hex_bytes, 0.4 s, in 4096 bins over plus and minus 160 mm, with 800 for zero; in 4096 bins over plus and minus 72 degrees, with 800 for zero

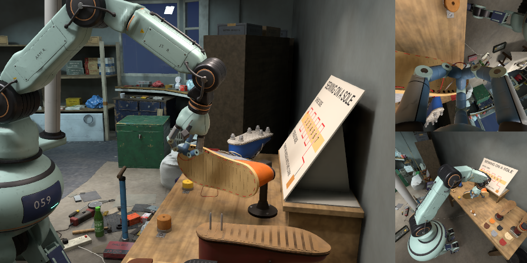R -42 296 969, -29 91 31, -67 -42 61, 0, tips 0 -7 133, 5 5 133, -8 4 133. Base. Camera 505, 0 23 97, 100 0 0

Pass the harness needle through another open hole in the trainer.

7AF80D837800800800FFF800800800800800800800800800800800800
